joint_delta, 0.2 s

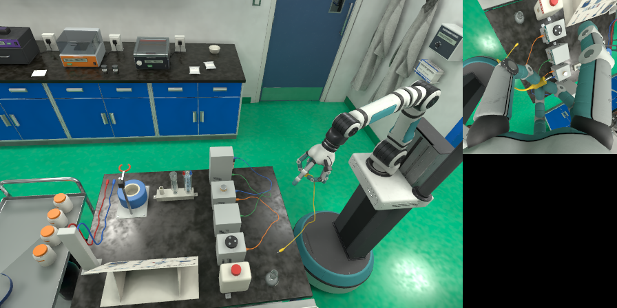R joints -21 4 94 -1 59 92, 591 202 527, 36 12 -93, 32 -95 0, 10, tips 0 -13 132, 89 -29 145, 8 10 132, -8 10 132, -89 -29 145. Torso joints 727. Base. Camera 1031 849 1330, -14 -69 -71, -99 12 8

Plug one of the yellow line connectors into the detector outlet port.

R538510539501504496490t499508494i501500500m499494496r502494496l500500500 B500500500
